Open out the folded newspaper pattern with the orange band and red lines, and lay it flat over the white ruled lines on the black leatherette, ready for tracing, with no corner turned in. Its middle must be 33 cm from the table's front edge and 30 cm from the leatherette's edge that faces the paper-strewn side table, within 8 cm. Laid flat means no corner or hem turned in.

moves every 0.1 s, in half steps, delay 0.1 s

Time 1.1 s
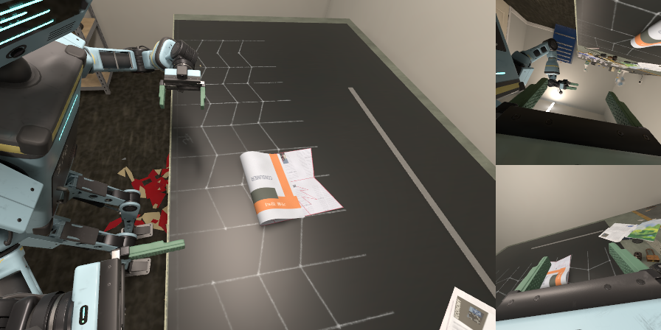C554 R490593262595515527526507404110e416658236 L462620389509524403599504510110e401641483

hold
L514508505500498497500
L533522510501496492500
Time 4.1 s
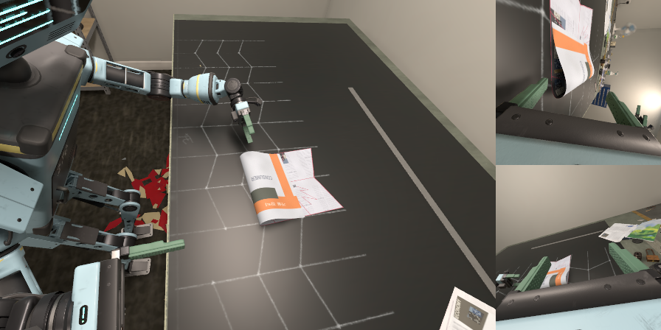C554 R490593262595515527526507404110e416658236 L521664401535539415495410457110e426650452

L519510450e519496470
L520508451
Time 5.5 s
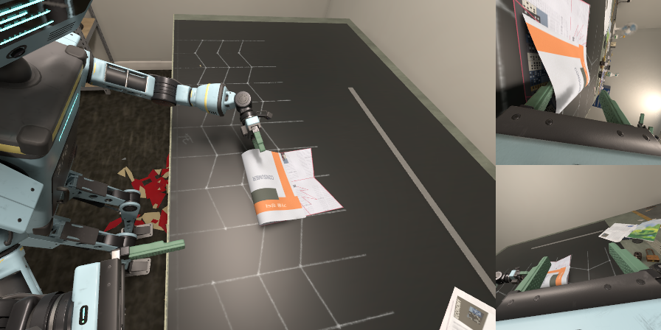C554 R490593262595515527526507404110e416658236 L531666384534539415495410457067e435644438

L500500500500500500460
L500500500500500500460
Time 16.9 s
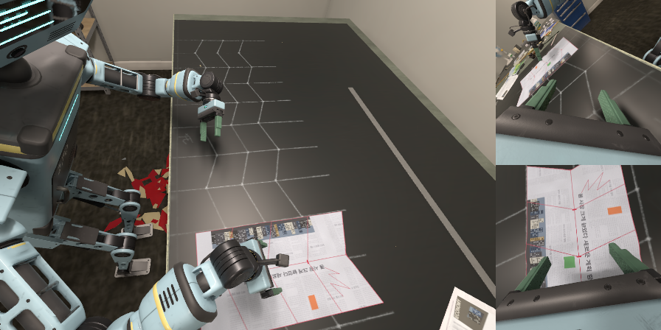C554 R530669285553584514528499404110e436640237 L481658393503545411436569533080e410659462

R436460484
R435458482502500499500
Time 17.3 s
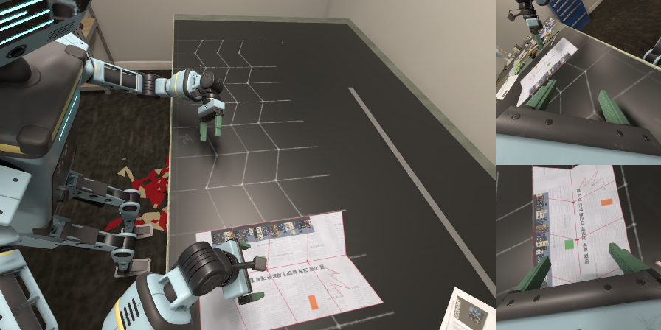C554 R514659280555583515527499404110e426634226 L481658393503545411436569533080e410659462

R427452481502500499500
R427452481502500499500
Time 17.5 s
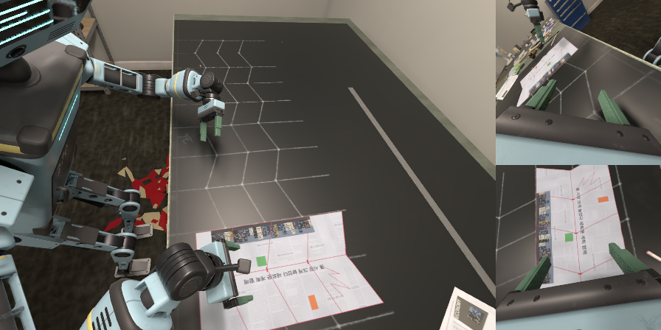C554 R509655278555582515527499404110e420628221 L481658393503545411436570533080e410659462

R432456482502500499500
R438460483502500499500
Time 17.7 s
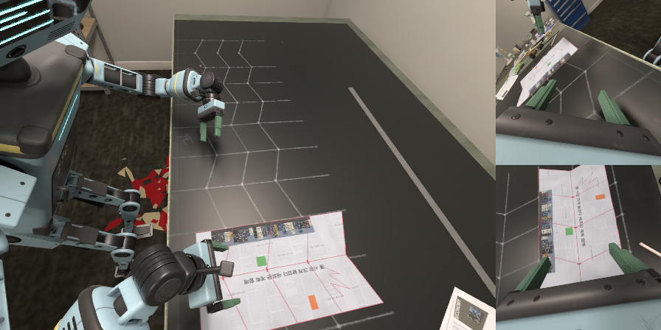C554 R499649276556581515527499404110e413620216 L481658393503545411436570533080e410659462

R447468488502500499500
R469480493
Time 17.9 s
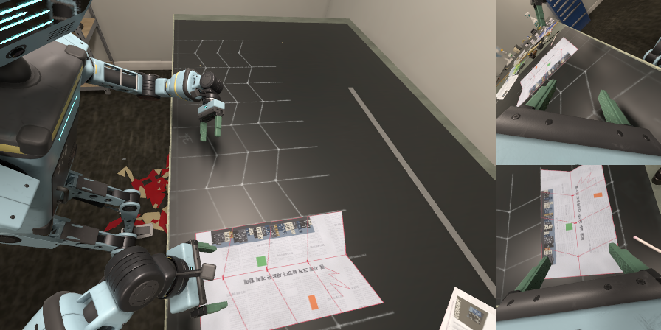C554 R495646274557581515527500404110e406606212 L481658393503545411436570533080e410659462

hold
hold
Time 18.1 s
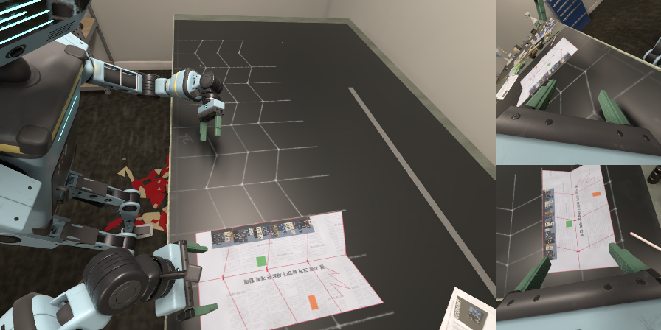C554 R492644274557581516527500404110e405602212 L481658393503545411436570533080e410659462

hold
R500500500
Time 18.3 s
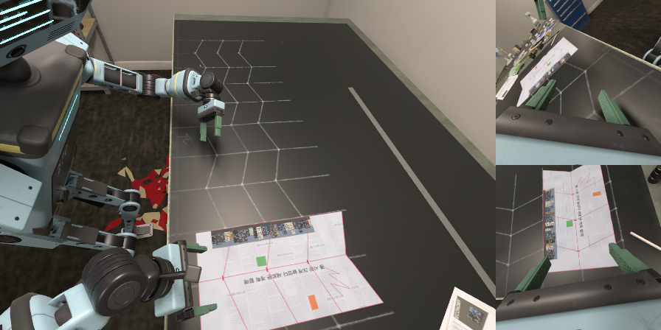C554 R492644274557581516527500404110e405602212 L482658393503545411436569533080e410659462

hold
hold
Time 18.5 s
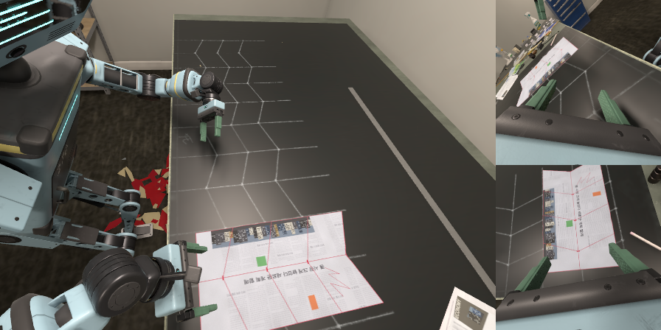C554 R492644274557581516527500404110e405602212 L481658393503545411436569533080e410659462

hold
hold
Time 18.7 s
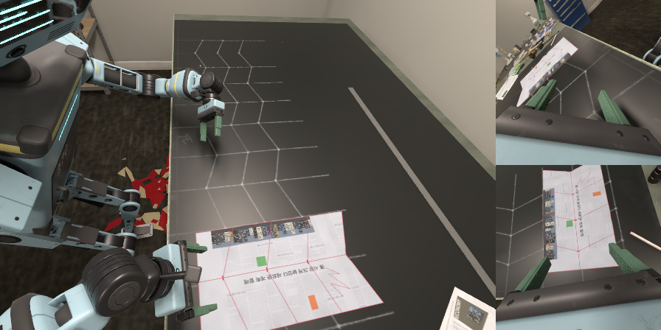C554 R492644274557581516527500404110e405602212 L481658393503545411436569533080e410659462

hold
hold
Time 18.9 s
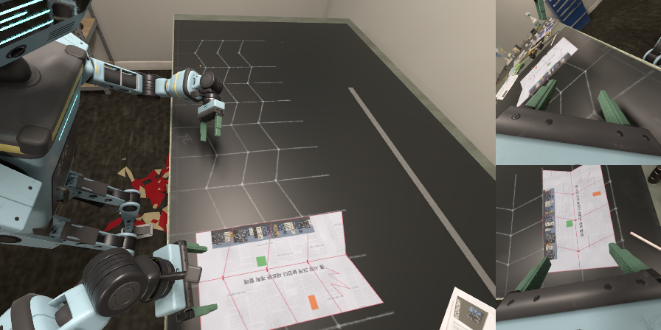C554 R492644274557581516527500404110e405602212 L481658393503545411436569533080e410659462

hold
hold
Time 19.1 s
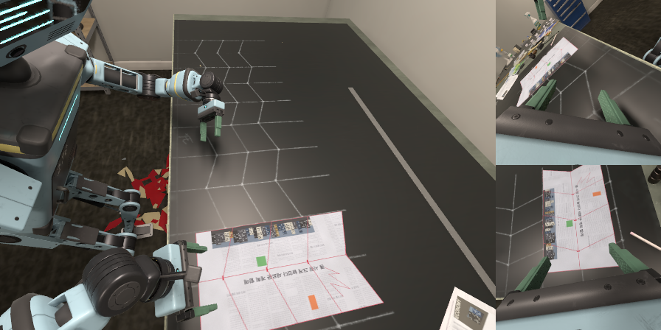C554 R492644274557581516527500404110e405602212 L481658393503545411436569533080e410659462

done
